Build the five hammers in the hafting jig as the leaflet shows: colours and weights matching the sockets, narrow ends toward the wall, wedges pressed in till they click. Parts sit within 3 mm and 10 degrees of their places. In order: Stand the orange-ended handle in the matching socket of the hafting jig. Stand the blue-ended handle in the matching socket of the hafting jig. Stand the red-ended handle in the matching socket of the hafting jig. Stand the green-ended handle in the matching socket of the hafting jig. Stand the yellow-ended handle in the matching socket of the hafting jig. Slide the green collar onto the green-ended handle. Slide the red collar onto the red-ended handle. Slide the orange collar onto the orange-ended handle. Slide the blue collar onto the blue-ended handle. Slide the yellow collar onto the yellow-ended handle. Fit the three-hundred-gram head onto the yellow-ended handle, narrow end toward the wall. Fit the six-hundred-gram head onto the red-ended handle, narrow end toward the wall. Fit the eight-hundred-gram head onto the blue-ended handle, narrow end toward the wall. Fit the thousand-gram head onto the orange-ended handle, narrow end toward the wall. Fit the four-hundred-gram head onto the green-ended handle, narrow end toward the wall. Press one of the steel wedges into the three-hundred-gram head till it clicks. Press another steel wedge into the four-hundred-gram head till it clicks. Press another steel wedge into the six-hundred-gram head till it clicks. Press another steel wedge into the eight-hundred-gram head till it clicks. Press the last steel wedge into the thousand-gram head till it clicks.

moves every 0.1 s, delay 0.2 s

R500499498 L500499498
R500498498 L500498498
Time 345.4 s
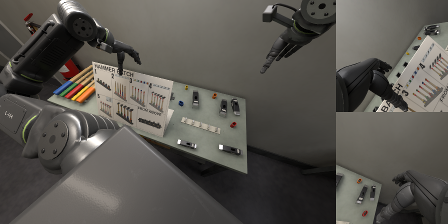C555 R583548335500600500563500577081t513490603i518589604m503590605r489590602l476588586e600513247 L464567357500600500437500422081t513510603i518411604m503410605r489410602l476412586e394556300 E539555

R500495498e499496501 L500494499e500495501
R500490499e500491501 L500489499e500490501
R500484499e500484501 L500483499e500483500
R500478499e500479501 L500478498e500478500
R500473498e499475501 L500473498e500474501
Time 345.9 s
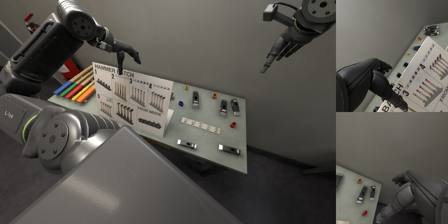C555 R583548335500600500563500577081t513490603i518589604m503590605r489590602l476588586e600513247 L463566357500600500437500422081t513510603i518411604m503410605r489410602l476412586e394556300 E539555

R500469498e499473501 L501469498e501473503
R500467498e499472501 L501467499e501472503
R500468498e499471501 L500468499e501471502
R500469498e499471501 L500469499e500470501
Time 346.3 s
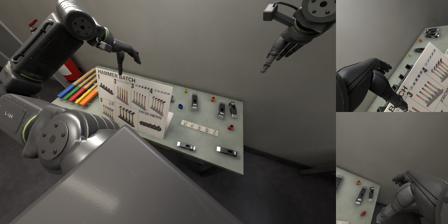C555 R583548335500600500563500577081t513490603i518589604m503590605r489590602l476588586e600513247 L463566357500600500437500422081t513510603i518411604m503410605r489410602l476412586e394556300 E539555

R500471498e499472501 L500470498e500471500
R500473498e499473501 L500472498e500473500
R500473499e499474501 L500473498e500474500
R500474499e500475501 L500475498e500475500
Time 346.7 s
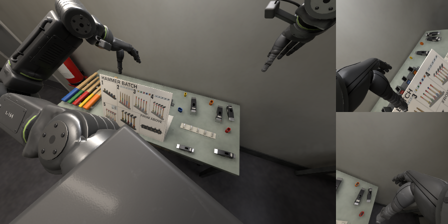C555 R583547334500600500563500577081t513490603i518589604m503590605r489590602l476588586e600511247 L463565357500600500437500422081t513510603i518411604m503410605r489410602l476412586e394554301 E539555

R501473499e500474501 L500473499e500473501
R501472498e500473501 L500472499e500472501
R501471498e500472500 L501471498e500471501
R500471498e499472501 L501471498e500471501
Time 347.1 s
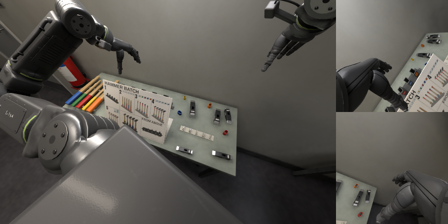C555 R583547335500600500563500578081t513490603i518589604m503590605r489590602l476588586e600511247 L463565357500600500437500422081t513510603i518411604m503410605r489410602l476412586e394554301 E539555

R500473498e499473501 L500473498e500473500
R500474498e499474501 L500473498e500474501
R500475498e500476501 L500475498e500475500
R500473498e500475501 L500473498e500474501
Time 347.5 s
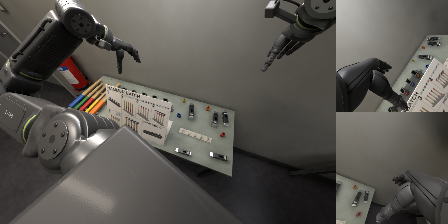C555 R583547335500600500563500577081t513490603i518589604m503590605r489590602l476588586e600511247 L464565357500600500437500422081t513510603i518411604m503410605r489410602l476412586e394554301 E539555

R500473498e500475501 L500473499e500474501
R500473498e499474501 L500472499e500473501
R500475498e500475501 L500474498e500475501
R500474498e499474501 L500473498e500474501
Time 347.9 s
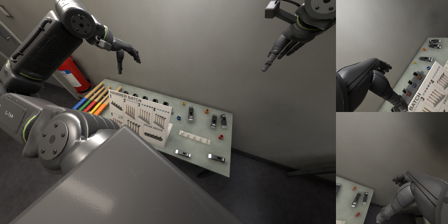C555 R583547335500600500563500577081t513490603i518589604m503590605r489590602l476588586e600512247 L463565357500600500437500422081t513510603i518411604m503410605r489410602l476412586e394555301 E539555

R500474498e500475501 L500474498e500475501
R500474498e500475501 L501475498e500474501
R500477498e500476501 L501477498e500475499
R500481498e501478501 L500481498e499477498
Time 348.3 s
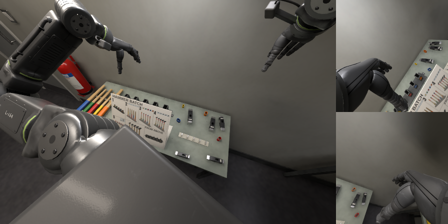C555 R583547334500600500563500577081t513490603i518589604m503590605r489590602l476588586e600512247 L463565357500600500437500422081t513510603i518411604m503410605r489410602l476412586e394555301 E539555

R501487498e501485501 L500486498e499483498
hold
hold
hold
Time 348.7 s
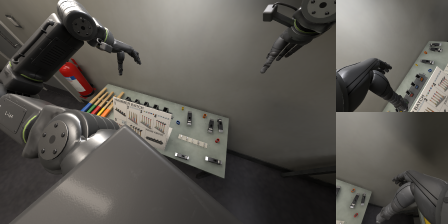C555 R583548335500600500563500577081t513490603i518589604m503590605r489590602l476588586e600513247 L463567357500600500437500422081t513510603i518411604m503410605r489410602l476412586e394556300 E539555

hold
B499503500
B498508499
B497514498
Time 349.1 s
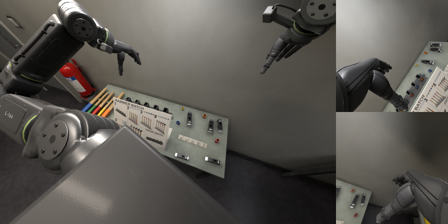C555 R583549335500600500563500577081t513490603i518589604m503590605r489590602l476588586e600513247 L464567357500600500437500422081t513510603i518411604m503410605r489410602l476412586e394556300 E539555

B495521496
B494527496
B492533495
B491538494
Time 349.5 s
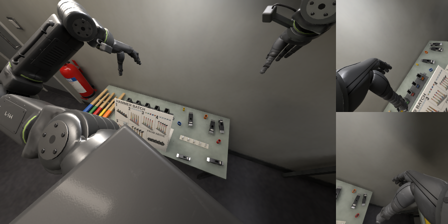C555 R582549335500600500563500578081t513490603i518589604m503590605r489590602l476588586e599513248 L463566357500600500437500422081t513510603i518411604m503410605r489410602l476412586e393556300 E539555

B490544493
L499499499 B489548493
B488552492
B487556491
